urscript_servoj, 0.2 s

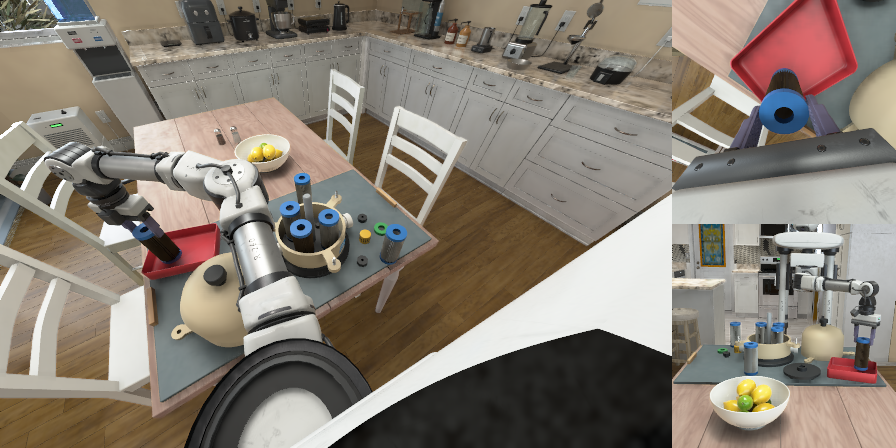R joints 9 97 -93 65 97 -90 -91, 833 258 165, 1 0 -100, -55 -84 0, 59. Torso joints 624. Base. Head -27 49. Camera 240 -35 653, 58 -30 -75, -45 -89 0
servoj([0.1519, 1.6874, -1.6283, 1.1266, 1.6909, -1.5677, -1.5926])
rq_move(118)
set_torso([0.624])
set_base([0.000, 0.000, 0.0000])
set_head([-0.4707, 0.8554])

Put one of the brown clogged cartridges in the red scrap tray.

servoj([0.1501, 1.6736, -1.6631, 1.1313, 1.6938, -1.5264, -1.5902])
rq_move(141)
set_base([0.000, 0.000, -0.0001])
set_head([-0.4692, 0.8551])
